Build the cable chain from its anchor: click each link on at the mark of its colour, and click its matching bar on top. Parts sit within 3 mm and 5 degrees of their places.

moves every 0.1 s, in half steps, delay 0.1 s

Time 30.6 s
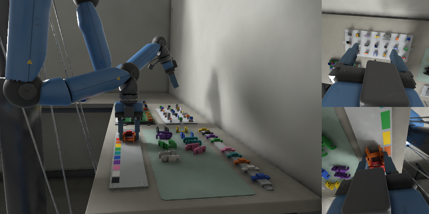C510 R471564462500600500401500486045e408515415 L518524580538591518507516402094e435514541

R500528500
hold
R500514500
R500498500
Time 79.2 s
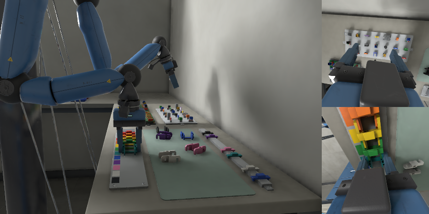C510 R475565435500600500599500515045e397514419 L518524580538591518507516402094e435514541

R500496500500500500500
R500500500
hold
hold
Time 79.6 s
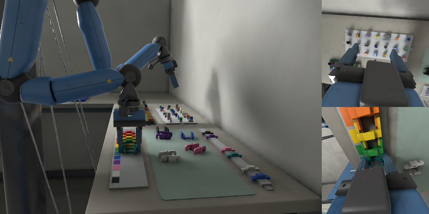C510 R475565435500600500599500515045e397514419 L518523580538591518507516402094e435514541

hold
R500500500500500500510
hold
hold
hold
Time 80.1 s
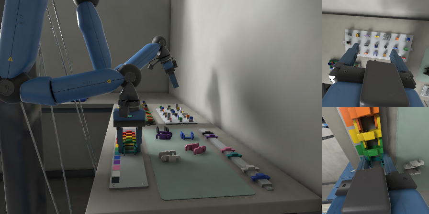C510 R475565435500600500599500515045e397514419 L518524580538591518507516402094e435514541

hold
hold
R500498500
R500484500
R501468498500500500471
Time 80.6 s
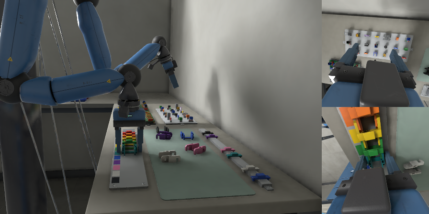C510 R475565435500600500599500515055e397514419 L518524580538591518507516402094e435514541

R525456498500508500500
R554450496500522500500
R587466493500544500500
R612488492499564502500
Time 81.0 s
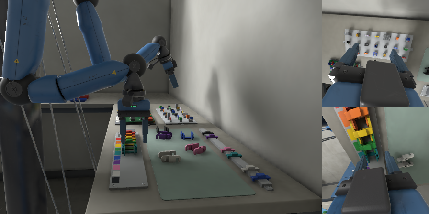C510 R481556434501600500600499507055e404515421 L518523580538591518507516402094e435514541

R622498492500574500500
R624498493500576500500
R622498492500576500500
R621498491499576497500
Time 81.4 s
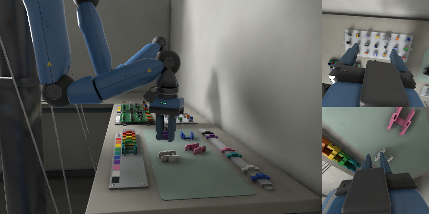C510 R507554432499600500589501455026e430516425 L518524580538591518507516402094e435514541

R621498491499576497500
R622500492501576498500
R613502492501570498500
R603502492499562497500
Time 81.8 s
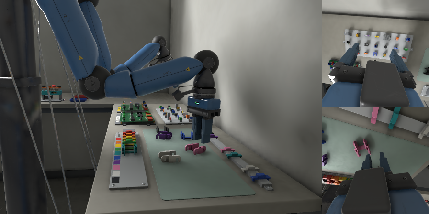C510 R534554430499600500549500413026e456509426 L518523580538591518507516402094e435514541

R582510493498546499500
R561518497501528498500
R536522499501512498500
R513520500
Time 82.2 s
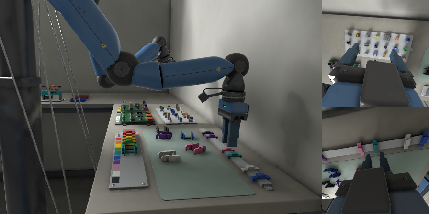C510 R553556429499600500515500401026e473499426 L518524580538591518507516402094e435514541

R502514501
hold
hold
hold
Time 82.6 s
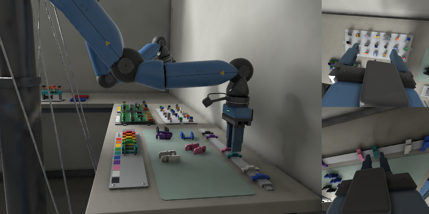C510 R555559429500600500514500401026e475498426 L518524580538591518507516402094e435514541

R502510501
R506522501
R504522500
R502516501500500500474
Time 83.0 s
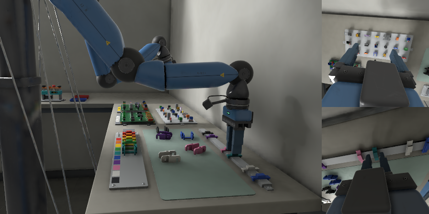C510 R555562429500600500514500401026e476497426 L518524580538591518507516402094e435514541

R500510500
hold
hold
hold
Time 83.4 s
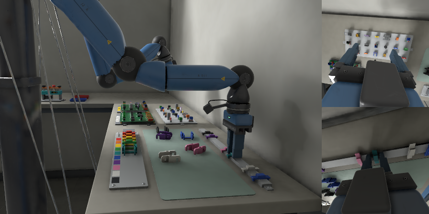C510 R556564429500600500514500401026e477497426 L518524580538591518507516402094e435514541

hold
R500498500
R500486500
R496470500
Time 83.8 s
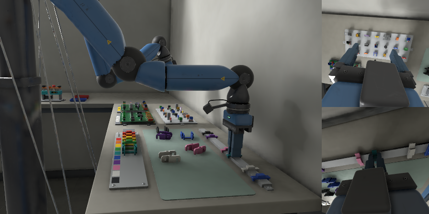C510 R556564429500600500514500401012e476497426 L518524580538591518507516402094e435514541

R478452501
R453444503
R421460506
R392482506500500500500
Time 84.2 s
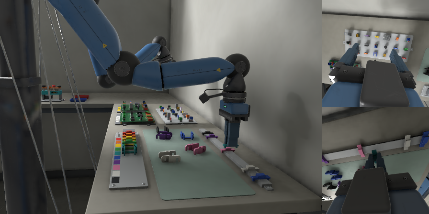C510 R551555429500600500514500401012e471501426 L518524580538591518507516402094e435514541

R381494505
R379498504
R379500504
R378502506
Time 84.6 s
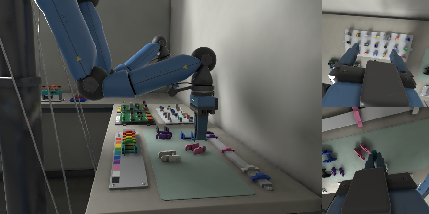C510 R526552431501600500514500401012e448512426 L518523580538591518507516402094e435514541

R380500507
R383500506
R388500504
R399500505
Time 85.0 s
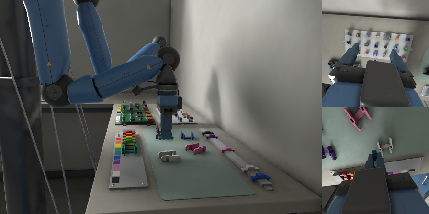C510 R500552432501600500514500401012e424517424 L518524580538591518507516402094e435514541

R414502505
R428506503
R446514502
R464520501
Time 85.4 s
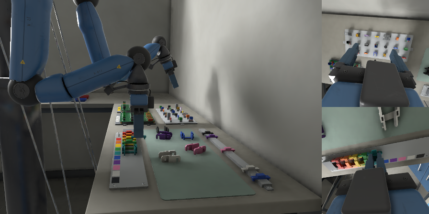C510 R481552433500600500514500401012e404515422 L518523580538591518507516402094e435514541

R481520502
R493516501
hold
hold
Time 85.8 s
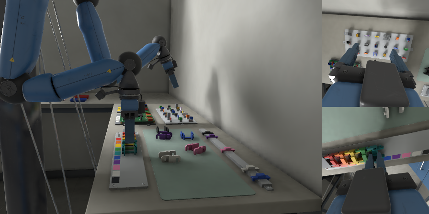C510 R475556433500600500514500401012e398514420 L518523580538591518507516402094e435514541

hold
R501504498500498500500
R501510498
R501512498
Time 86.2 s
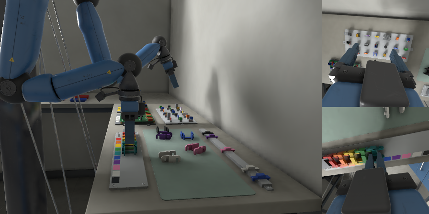C510 R476558433500600500515500401012e398514420 L518524580538591518507516402094e435514541

R500514500
R500518500
R500522500
R500522500
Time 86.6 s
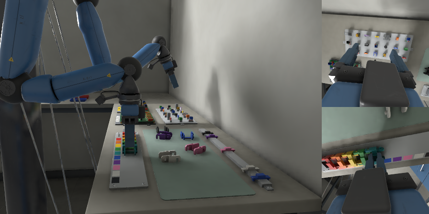C510 R476560433500600500515500401012e398514420 L518523580538591518507516402094e435514541

hold
R500510500
R500498500
R500496500
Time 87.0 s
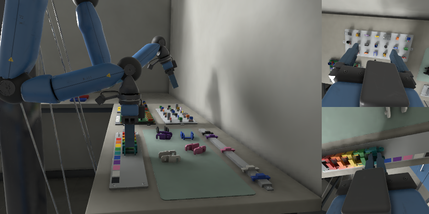C510 R476560433500600500515500401012e398514420 L518524580538591518507516402094e435514541

hold
hold
R500496500
R500496500500500500510
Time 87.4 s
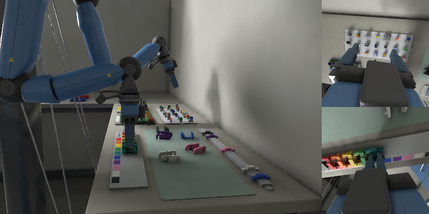C510 R475560433500600500515500401012e398514420 L518523580538591518507516402094e435514541

hold
hold
hold
hold
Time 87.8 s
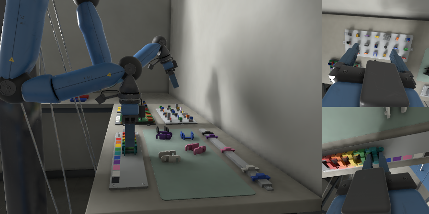C510 R476559433500600500515500401022e398514420 L518523580538591518507516402094e435514541

R502494501
R505482504500498500537
R520478520500486500500
R541480541500470500500
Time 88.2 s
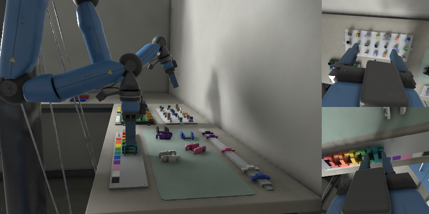C510 R476557434500600500517500401043e399514420 L518523580538591518507516402094e435514541

R560486556500454500500
R569494565500440500500
R571498570500432500500
R573498571500430500500
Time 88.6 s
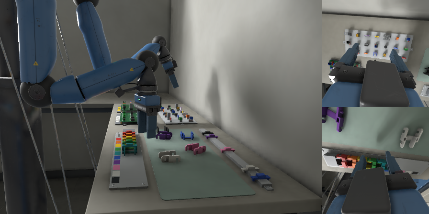C510 R490554447500600499553499415059e414516422 L518524580538591518507516402094e435514541

R573498571502430501500
R571500570502432501500
R570500569500432500500
R570498567501432498500
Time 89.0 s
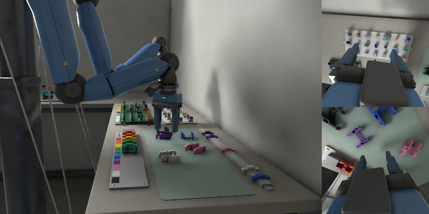C510 R506554462500600500589500454059e434515430 L518523580538591518507516402094e435514541

R566500563501438498500
R559502558500446500500
R549508547500460500500
R537516534501476498500
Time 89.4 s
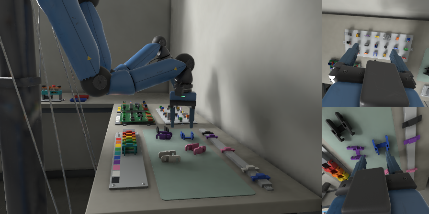C510 R521555476500600499600500498059e449510439 L518524580538591518507516402094e435514541

R523518522501488498500
R509516509
R501510503
R500504500
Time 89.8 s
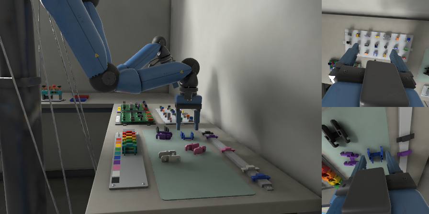C510 R525559480500600499600500506059e455508443 L518524580538591518507516402094e435514541

hold
hold
R498502499
R498516499
R501530498502500501500
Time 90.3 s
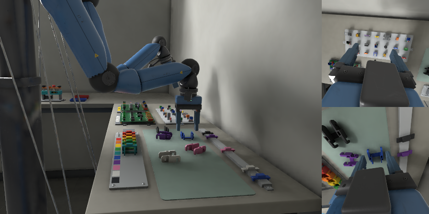C510 R525560480500600499600500506059e455508443 L518524580538591518507516402094e435514541

R501530498
R501524498500500500460
R498514499500500500460
R500504500500500500460
